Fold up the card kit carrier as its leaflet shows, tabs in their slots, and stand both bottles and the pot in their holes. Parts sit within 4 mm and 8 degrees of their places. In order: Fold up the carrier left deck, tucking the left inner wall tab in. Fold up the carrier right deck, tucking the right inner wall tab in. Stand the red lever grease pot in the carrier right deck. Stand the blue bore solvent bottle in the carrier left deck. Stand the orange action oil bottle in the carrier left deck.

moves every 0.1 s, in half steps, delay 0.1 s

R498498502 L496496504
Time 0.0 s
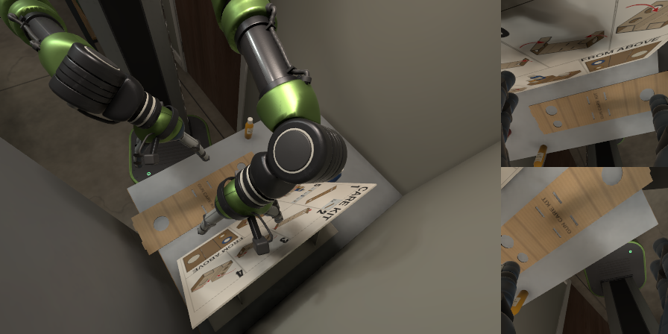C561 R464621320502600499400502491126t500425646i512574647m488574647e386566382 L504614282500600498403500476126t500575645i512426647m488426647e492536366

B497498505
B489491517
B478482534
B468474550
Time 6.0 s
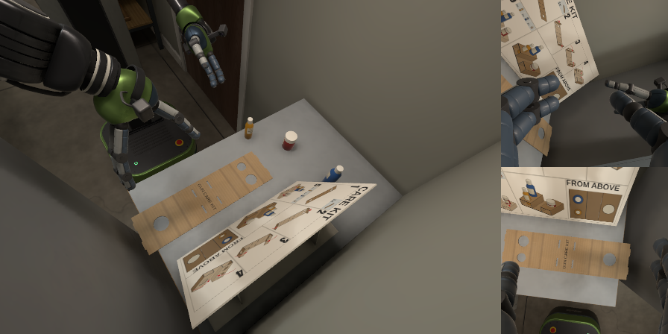C561 R466595306530590468432497427126t500424646i512574647m488574647e377552373 L483603373536504407462410482049t500534645i512467646m488467646e421575485

R514482473492496497500 L489496561493478509500
R507488485 L494498533496488504500
L497498516
hold
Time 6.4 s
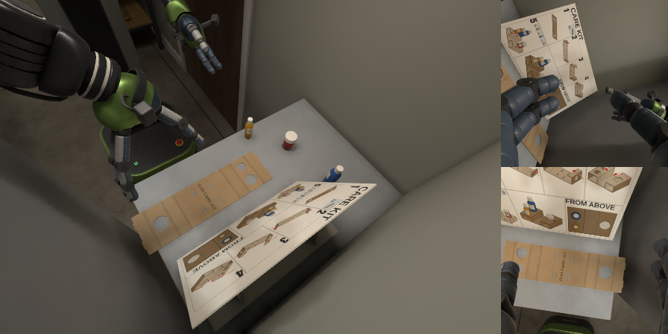C561 R470591300533588465433495426126t500424646i512574647m488574647e380548370 L482603385550502413471406481049t500534645i512467646m488467646e414573495

R498498500
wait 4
R496498502 L496498500
hold
hold
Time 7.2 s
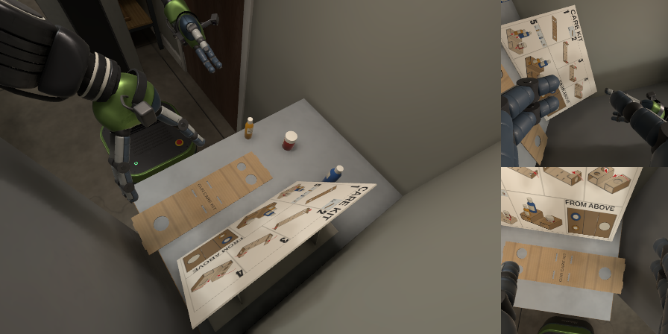C561 R470591300533587464433495426126t500424646i512574647m488574647e380548369 L482602385550501413471406482049t500534645i512467646m488467646e414573495

R496496502 L496498502
hold
hold
R498498502
R498500502 L498500502
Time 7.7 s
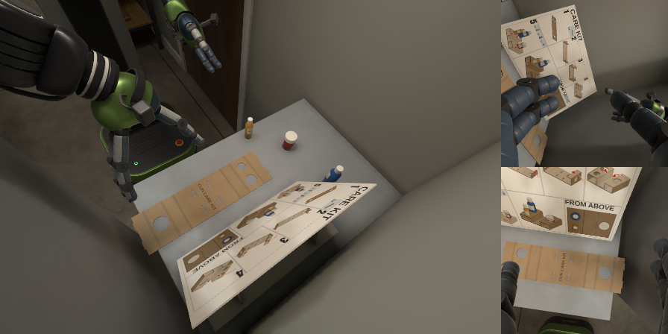C561 R470591300533587464433495426126t500424646i512574647m488574647e380548370 L481602385550501413471406482049t500534645i512467646m488467646e414573495

R498506502e502504498 L498506502e502508498
R498516502e502514498 L498516502e502518498
R498526502e502526498 L498526500e502530498
R498536502e502538498 L498536500e502540498
R498546502e502546498 L498546500e504548498
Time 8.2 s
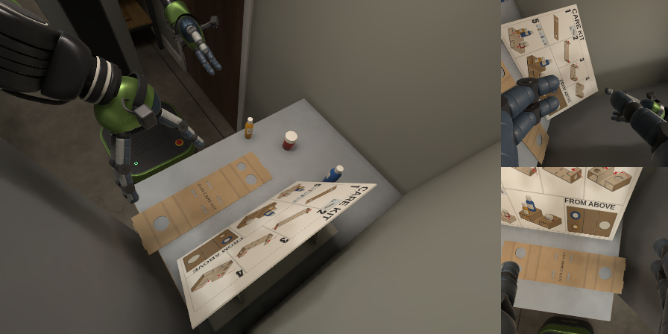C561 R470593300533587464433495426126t500424646i512574647m488574647e380551370 L481605385550501413471406482049t500534645i512467646m488467646e414575495

R498556502e502550498 L498556502e504554494
R498562502e502552498 L498562502e505556492
R498560502e502552498 L500560502e506554494
R498554502e502550498 L500554500e504554496
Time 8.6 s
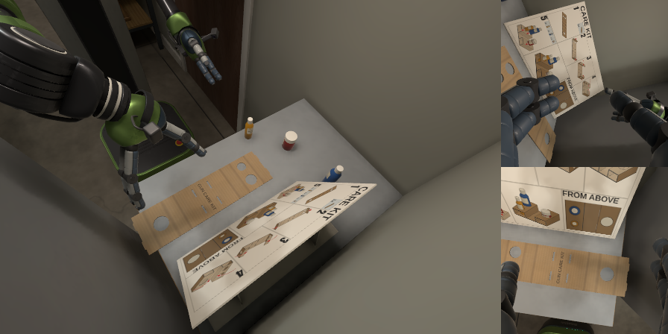C561 R470603300533587464433495426126t500424646i512574647m488574647e380559370 L481614385550501413471406482049t500534645i512467646m488467646e414583495

R498550502e502550498 L498550500e502554498
R498550502e502550498 L498550502e502554498
R498552500e502550498 L498552502e502554498
R498550500e502550498 L498552502e502554498
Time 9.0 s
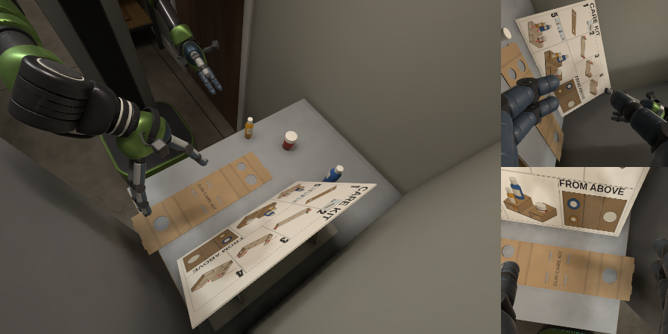C561 R470612300533587464433495426126t500424646i512574647m488574647e380568370 L481623385550501413471406482049t500534645i512467646m488467646e414592495

R498552500e502550498 L498554500e502554498
R498550502e502552498 L498550500e502554498
R498552502e502552498 L498552500e502554498
R498550502e502552498 L498550502e502554498
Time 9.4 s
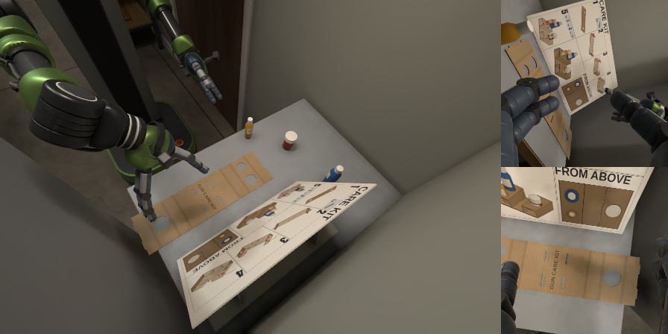C561 R470621300533587464433495426126t500424646i512574647m488574647e380577370 L481633385550501413471406482049t500534645i512467646m488467646e414601495

R498552502e502552498 L498554502e502554498
R498550502e502552498 L498552502e502554498
R498552502e502552498 L500552502e502554498
R498552502e502552498 L500552500e502554498
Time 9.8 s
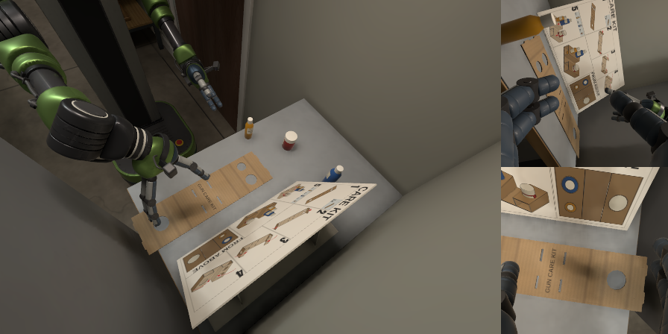C561 R470630300533587464433495426126t500424646i512574647m488574647e380586370 L481642385550501413471406482049t500534645i512467646m488467646e414611495

R498554500e502552498 L498552500e502554498
R498552500e502552498 L498552500e502554498
R498550500e502552498 L498550502e502554500
R498550502e502552498 L498552502e502554498
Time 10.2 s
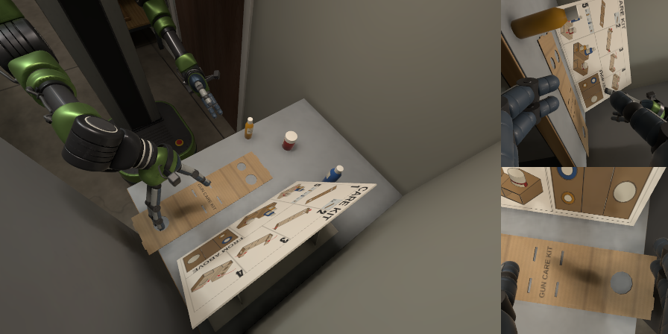C561 R470639300533587464433495426126t500424646i512574647m488574647e380595370 L481651385550501413471406482049t500534645i512467646m488467646e414620495

R498550502e502552498 L498552502e502554498
R498552502e502552498 L498552502e502554498
R498552502e502552498 L498552500e502554498
R498552502e502552498 L498552500e502554498
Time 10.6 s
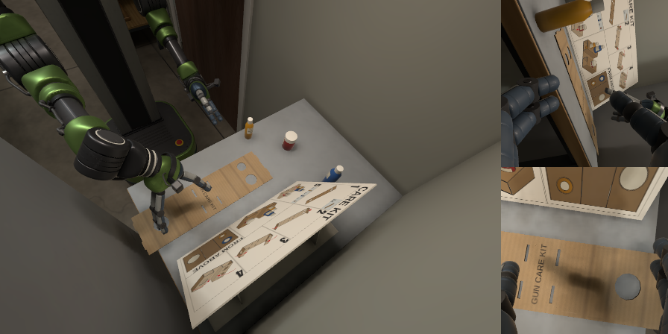C561 R470647300533587464433495426126t500424646i512574647m488574647e380604370 L481659385550501413471406482049t500534645i512467646m488467646e414629495

R498548502e502552498 L498548500e500554500
R498538500e502550498 L500538502e498552504
R498528500e502538498 L500528502e498540504
R498516500e502522498 L498516502e498526502
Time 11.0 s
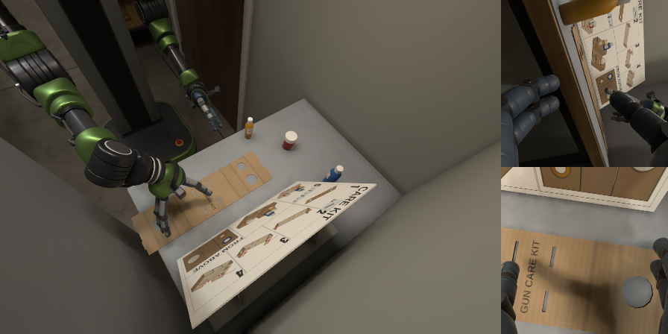C561 R470657300533587465433495426126t500424646i512574647m488574647e380613370 L481668385550501413471406482049t500534645i512467646m488467646e414638495

hold
hold
hold
R500506502
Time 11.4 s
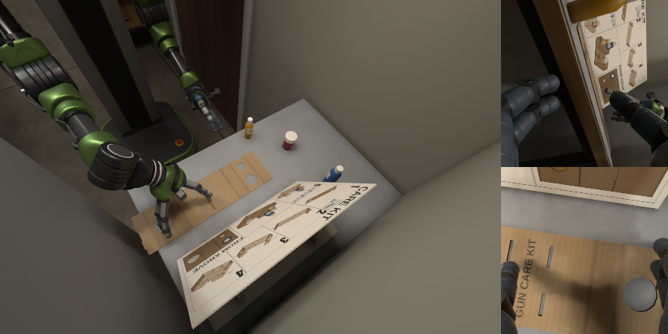C561 R469659300533587464433495426126t500424646i512574647m488574647e380616370 L481670385550501413471406482049t500534645i512467646m488467646e414641496

R502516502
R506528502500498498500
R506536500498498498500
R506536500498498496500
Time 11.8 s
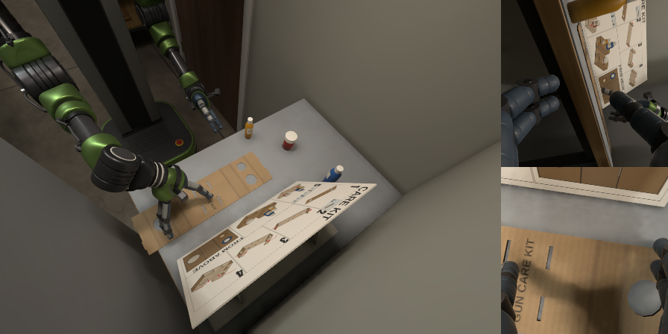C561 R470662300534587465434495425126t500424646i512574647m488574647e380616369 L481670385550501413471406482049t500534645i512467646m488467646e414641496

R504528500
R502516502
Rt500501500
R496510504 L500500500
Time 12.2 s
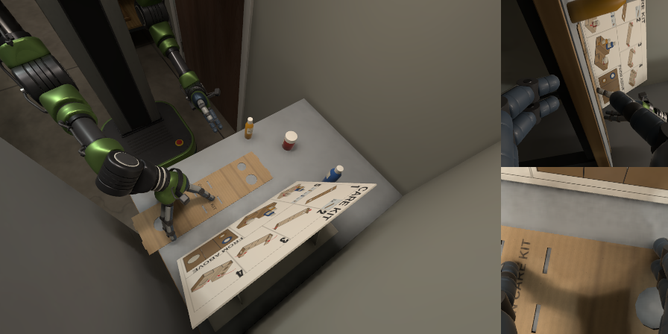C561 R471665300536586464434496425126t500424646i512574647m488574647e380616369 L481670385550501413471406482049t500534645i512467646m488467646e414641495

R493510509t500501500
R485510515
R476510522t500501500
R466510531
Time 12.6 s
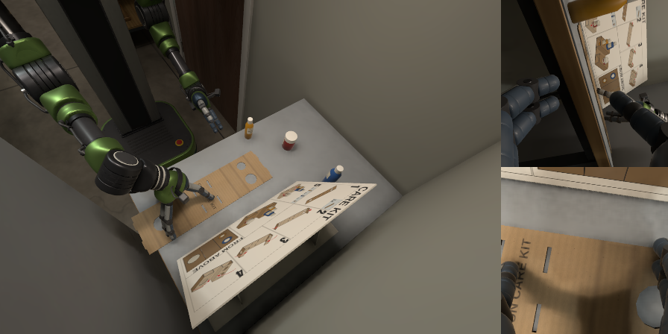C561 R471666300536586464434496425126t500424645i512574647m488575646e379617370 L481670385550501413471406482049t500534645i512467646m488467646e414641495

R461510535m500498501
R459510537t500502501
R459510539
R459510539
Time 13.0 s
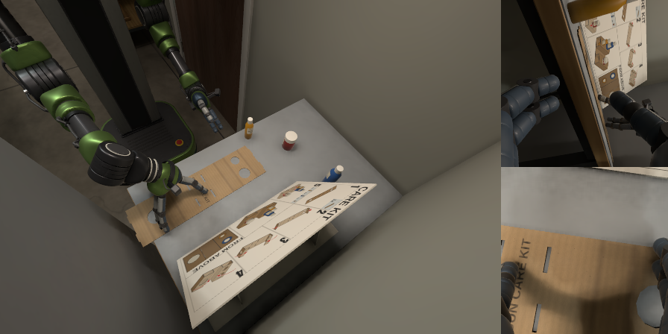C561 R466666305536586464434496425126t500424645i512574647m488575646e375623375 L481670385550501413471406482049t500534645i512467646m488467646e414641495

R457510539
R457510539m500497501
R457510539t500502501
R457510539
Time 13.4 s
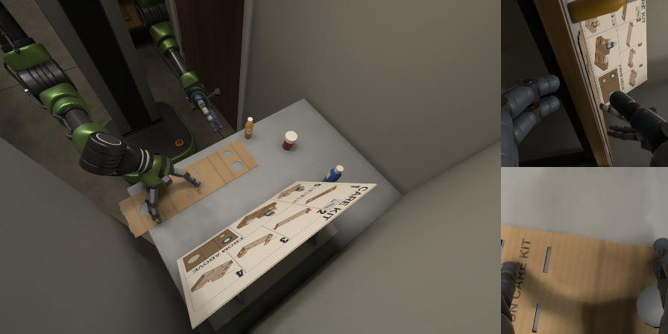C561 R460666311536586464434496425126t500424645i512574647m488575646e369629381 L481670385550501413471406482049t500534645i512467646m488467646e414641495

R459510541
R461510543t500503501m500496501
R463510543500502504500
R467510541
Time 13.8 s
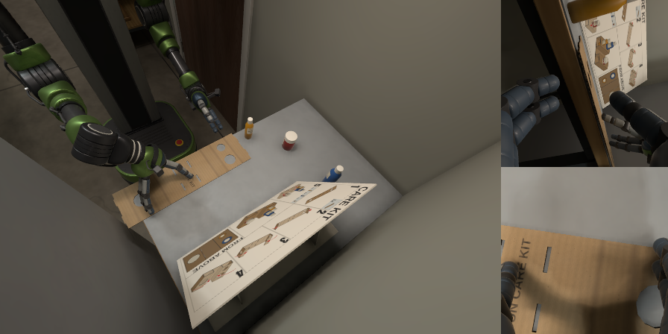C561 R453666318536586464434496425126t500424645i512574647m488575646e363633386 L481670385550501413471406482049t500534645i512467646m488467646e414641495

R471510536m500496502
R478510528t500503502
R484510521m500496502
R489510513
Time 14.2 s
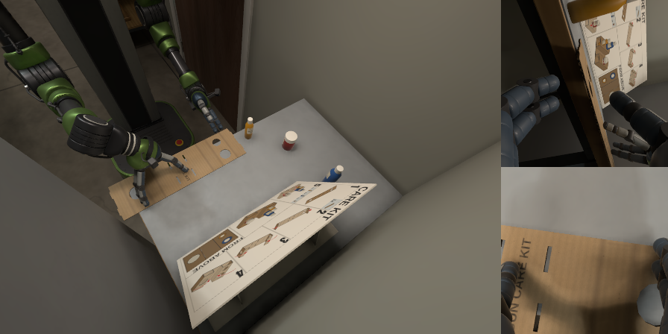C561 R449665323535586463433496426126t500425645i512574647m488574646e359636391 L481670385550501413471406482049t500534645i512467646m488467646e414641495

hold
hold
hold
Rt500503501m500496502 L508498493500498500500t500496500i500505500m500505500
L515498487
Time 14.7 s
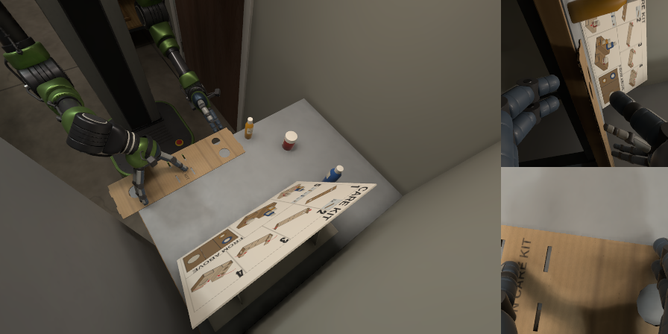C561 R448665324535586463433496426126t500425646i512574647m488574646e359636392 L481670385550501413471406482049t500534645i512467646m488467646e414641495

L522496478500496502500t500496500
L526494472t500496500i500505500m500505500
L524494470t500496500i500504500m500504500
Rt500503500m500495501 L522492472t500496500i500504500m500504500
